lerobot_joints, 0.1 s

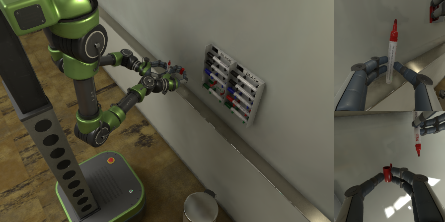R joints -23 -15 104 -62 -39 -16, 563 -71 175, 87 46 -17, -41 87 27, 13, tips 0 -19 144, 12 11 146, -12 11 146. L joints 3 -3 75 81 -70 -20, 570 70 84, 86 -49 -13, -51 -83 -23, 11, tips 0 17 144, 12 -11 146, -12 -11 146. Torso joints 706. Base. Camera -117 -976 1153, 36 56 -75, 83 -56 -2
{"right_j1.pos": -22.8, "right_j2.pos": -15.0, "right_j3.pos": 104.1, "right_j4.pos": -62.1, "right_j5.pos": -38.6, "right_j6.pos": -16.3, "right_grip.pos": 10, "right_thumb_x.pos": 0.0, "right_thumb_y.pos": -19.1, "right_thumb_z.pos": 144.3, "right_index_x.pos": 11.5, "right_index_y.pos": 11.3, "right_index_z.pos": 145.8, "right_middle_x.pos": -11.5, "right_middle_y.pos": 11.1, "right_middle_z.pos": 145.9, "left_j1.pos": 3.0, "left_j2.pos": -2.7, "left_j3.pos": 74.7, "left_j4.pos": 80.9, "left_j5.pos": -69.6, "left_j6.pos": -19.7, "left_grip.pos": 8, "left_thumb_x.pos": 0.0, "left_thumb_y.pos": 17.0, "left_thumb_z.pos": 144.4, "left_index_x.pos": 11.5, "left_index_y.pos": -10.7, "left_index_z.pos": 145.9, "left_middle_x.pos": -11.5, "left_middle_y.pos": -10.7, "left_middle_z.pos": 146.0, "t1.pos": 706.1, "forward.pos": 0.0, "left.pos": 0.0, "turn_left.pos": 0.0}

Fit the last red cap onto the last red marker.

{"right_j1.pos": -27.5, "right_j2.pos": -11.6, "right_j3.pos": 94.9, "right_j4.pos": -92.3, "right_j5.pos": -33.8, "right_j6.pos": 7.0, "right_grip.pos": 0, "right_thumb_x.pos": 0.0, "right_thumb_y.pos": -13.2, "right_thumb_z.pos": 142.5, "right_index_x.pos": 11.5, "right_index_y.pos": 6.9, "right_index_z.pos": 144.1, "right_middle_x.pos": -11.5, "right_middle_y.pos": 5.3, "right_middle_z.pos": 143.9, "left_j1.pos": -2.8, "left_j2.pos": 5.5, "left_j3.pos": 55.3, "left_j4.pos": 97.4, "left_j5.pos": -72.8, "left_j6.pos": -31.1, "left_grip.pos": 0, "left_thumb_x.pos": 0.0, "left_thumb_y.pos": 11.4, "left_thumb_z.pos": 142.6, "left_index_x.pos": 11.5, "left_index_y.pos": -5.4, "left_index_z.pos": 143.9, "left_middle_x.pos": -11.5, "left_middle_y.pos": -5.3, "left_middle_z.pos": 143.9, "t1.pos": 706.1, "forward.pos": 0.0, "left.pos": -0.1, "turn_left.pos": 0.0}
